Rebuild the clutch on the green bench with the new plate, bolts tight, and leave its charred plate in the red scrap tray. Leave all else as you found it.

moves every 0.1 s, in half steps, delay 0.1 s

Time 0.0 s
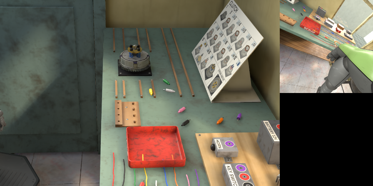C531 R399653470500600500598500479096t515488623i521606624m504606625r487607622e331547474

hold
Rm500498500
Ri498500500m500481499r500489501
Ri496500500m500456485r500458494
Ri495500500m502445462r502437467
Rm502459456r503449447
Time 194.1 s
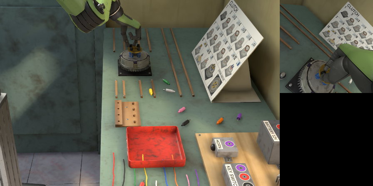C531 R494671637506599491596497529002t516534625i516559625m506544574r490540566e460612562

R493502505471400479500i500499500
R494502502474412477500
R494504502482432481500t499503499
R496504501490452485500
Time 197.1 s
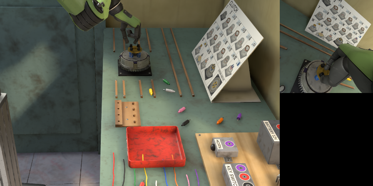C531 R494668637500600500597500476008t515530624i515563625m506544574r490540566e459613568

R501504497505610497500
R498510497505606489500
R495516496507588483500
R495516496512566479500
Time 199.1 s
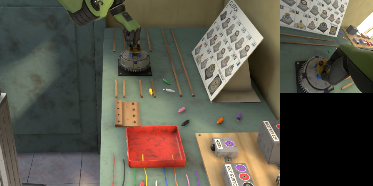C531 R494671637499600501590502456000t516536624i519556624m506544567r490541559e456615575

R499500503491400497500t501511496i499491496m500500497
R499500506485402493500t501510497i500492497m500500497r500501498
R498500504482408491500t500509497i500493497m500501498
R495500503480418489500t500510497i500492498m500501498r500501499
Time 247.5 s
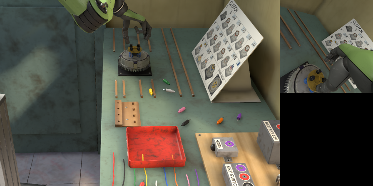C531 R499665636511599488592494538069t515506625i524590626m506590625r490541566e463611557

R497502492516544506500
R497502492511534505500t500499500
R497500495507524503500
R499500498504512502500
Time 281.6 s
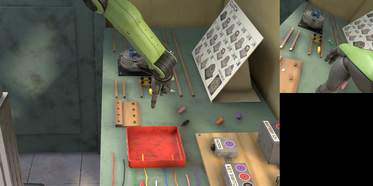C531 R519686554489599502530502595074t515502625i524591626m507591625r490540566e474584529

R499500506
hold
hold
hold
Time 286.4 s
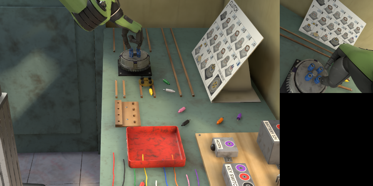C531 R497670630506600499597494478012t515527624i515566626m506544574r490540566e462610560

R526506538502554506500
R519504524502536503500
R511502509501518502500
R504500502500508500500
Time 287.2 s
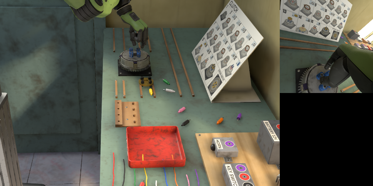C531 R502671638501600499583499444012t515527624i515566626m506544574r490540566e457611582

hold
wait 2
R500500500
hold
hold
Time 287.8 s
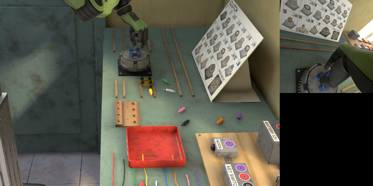C531 R502671638501600499583499444012t515527624i515566626m506544574r490540566e457611582

R499496498
R499494498
R500500500
R500512500
R500522500501500502500
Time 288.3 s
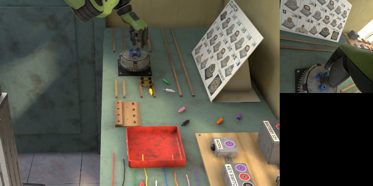C531 R502671637501600499583498444012t515527624i515566626m506544574r490540566e457611582

R500526500502500503500
R500524500
R500516500
R500508500
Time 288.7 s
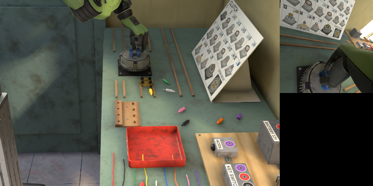C531 R502677637499600500583501444012t515527624i515566626m506544574r490540566e456612583

hold
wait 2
Rt500506500i500495500
hold
Rt500503499i500497499
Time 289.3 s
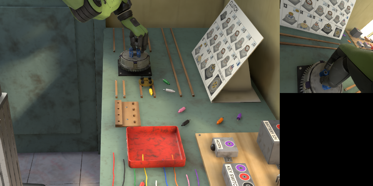C531 R502677637499600500583501444009t515530625i515564626m506544574r490540566e456612583

Rt501507498i501493498m500500498r500500499
Rt501511497i502490497m500500497r500500497
Rt501512497i502490497m500500497
R500496500m500500497r500500497
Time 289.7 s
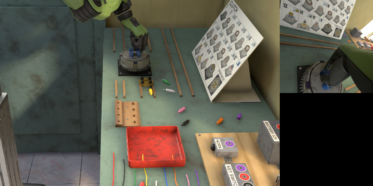C531 R502677637499600500583501444004t515533624i516560625m506544572r490540564e456612583

R500490500m500500497r500500497
R500482500499500498500m500500497
R498476501m500500497r500500497
R498468501498496497500
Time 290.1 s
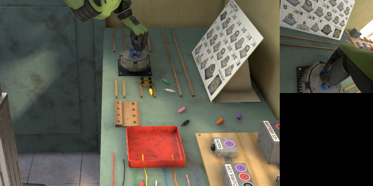C531 R502675637500600500583500444003t515533624i516560625m506544569r490540561e456612583

R499464503496490498500m500500497r500501497
R496470512497482499500
R492484527499470506500t502510497m500500497
R487498545500456507500m500500497r500501499
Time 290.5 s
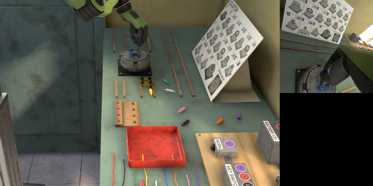C531 R501669638501600498587498450003t515533624i516560625m506544566r490541557e458611581

R482508566504442509500
R481518574506434508500
R479528575505430507500m500501499r499501499
R481546567504428502500
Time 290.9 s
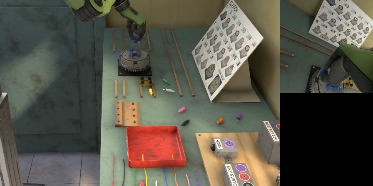C531 R498670650496600499599504486003t516533624i516560625m506544563r490542557e457612582

R484566555504428499500
R485576542502434496500
R489574530504442495500
R492562520504456495500
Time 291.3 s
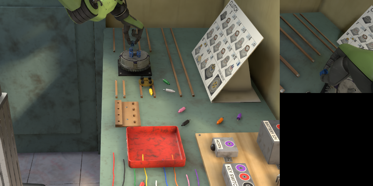C531 R495683663497600498592504540004t516533624i516560625m506545562r489543556e451615585

R496544508502474496500
R497526502502488499500
R499516498
R502508499
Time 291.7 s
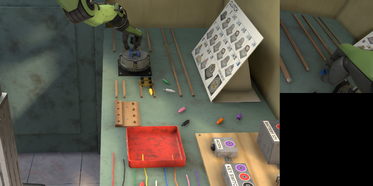C531 R494692665499600499583501555004t516533624i516560625m506545562r489543556e449616587

hold
R500500500
hold
hold
Rt500505499i500495499
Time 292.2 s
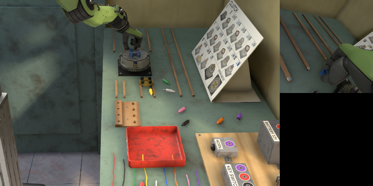C531 R494692665499600499584501555004t516533624i516560625m506545562r489543556e449616587

Rt500501500i500499500
Rt500498500i500501500
Rt500497500i500502500
Rt500497500i500503500
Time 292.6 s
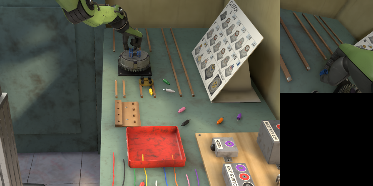C531 R494692664499600499584501555007t515531624i516562625m506545562r489543556e449616587

hold
Rt500498500i500502500m500499504r500499504
Rt500498500i499502500m500498507r500499505
Rm500499509r501499505
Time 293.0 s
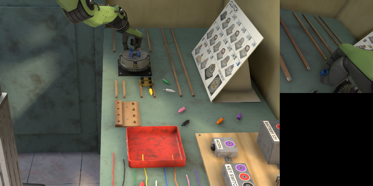C531 R494692664499600499584501555010t515529624i516564625m506544564r489542558e449616587

Ri499501500m500500506r501499505
Rt500499500m500500505r500499505
Rm500500502r500499504
R500496500m500500502
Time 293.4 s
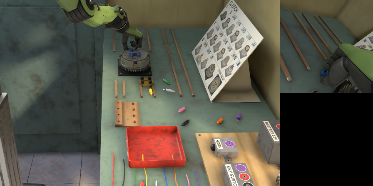C531 R494692664499600499584501555012t515528624i515566625m507543573r490541564e449616587

R500490500
R500482500499500498500
R499472498499502498500
R499460496497512499500
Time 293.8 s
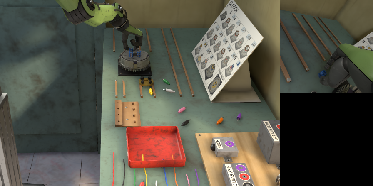C531 R494690665500600499584500555012t515527624i515566625m507543574r490540566e450616586

R500452490493526505500
R501444477489540505500
R502436460486556507500
R503440444483566507500
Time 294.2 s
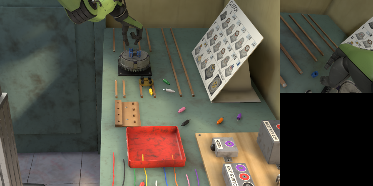C531 R494678659496600493595506530012t515527624i515566625m507543574r490540566e453614584

R502456433481572504500
R503472423480576502500
R504484417477576499500
R504494417476572497500
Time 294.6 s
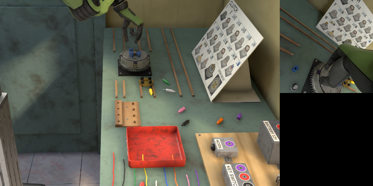C531 R494671644488598484597508477012t515527624i515566625m507543574r490540566e455612586

R504498422477568494500
R502504436480558492500
R500510454485542493500
R499518474492526496500
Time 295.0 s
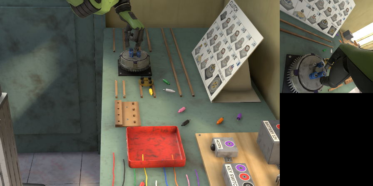C531 R495672631485596476580498440012t515527624i515566625m507543574r490540566e455611590

R499524488497514499500
R501524497
R501518497
R500512500
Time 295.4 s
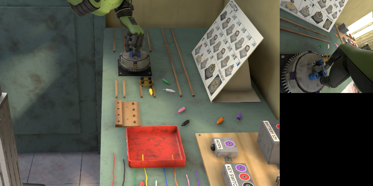C531 R495676630483596476576497435012t515527624i515566625m507543574r490540566e454610592

R500506500500500500500
hold
hold
Rt500504500i500496500
Rt500505500i500495500
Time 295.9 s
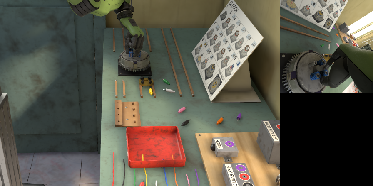C531 R495677630483596477576498435012t515527624i515566625m507543574r490540566e454611592

Ri501495500
Rt500501500i500498500
Rt501505498i501494498m500500499r500500499
Rt501509497i502490497m500500497r500500497
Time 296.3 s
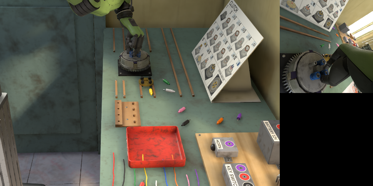C531 R495677630483596477576498435006t515531624i516561626m507543574r490540566e454611592

Rt501510497i502489496
R500498500i501491497m500500497r500500497
Rm500500497r500500497
R500494500t501510497m500500497
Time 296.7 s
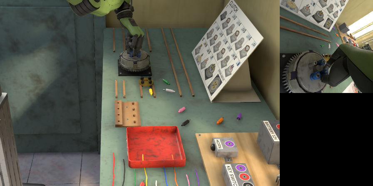C531 R495677630483596477576498435004t515532624i516559625m507543571r490540563e454611592

R498488501m500500497r500500497
R498476501499500498500
R500468500496498498500m500500497r500501497
R502466499497496499500
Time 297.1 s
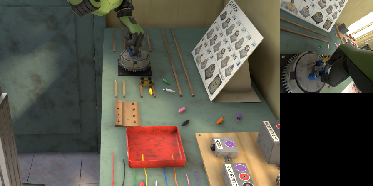C531 R495673630484596476576497435003t515533624i516559625m507544567r490541559e455610591

R505468497496492501500m500500497r500501498
R520478491496484501500
R540490484496474501500
R564502473497464499500m500501499r500501499
